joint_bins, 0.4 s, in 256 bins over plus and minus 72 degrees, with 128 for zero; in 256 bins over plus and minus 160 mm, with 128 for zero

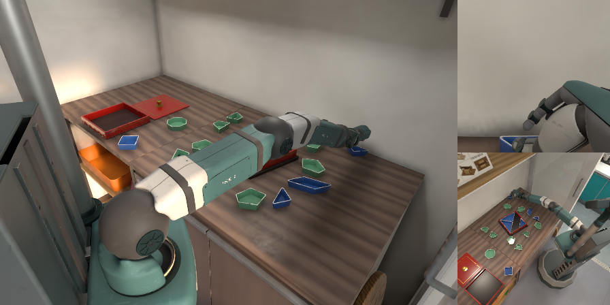R joints -23 77 39 -2 31, 858 369 62, 36 49 -80, 92 -6 38, 5, tips 21 29 124, 21 59 126, 5 41 64. Torso joints 543. Base. Camera 97 -377 640, 27 79 -56, 95 -32 1

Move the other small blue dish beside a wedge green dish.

128 129 128 128 128 15 128 128 128 128 129 128 128 128 128 128 128 128 128
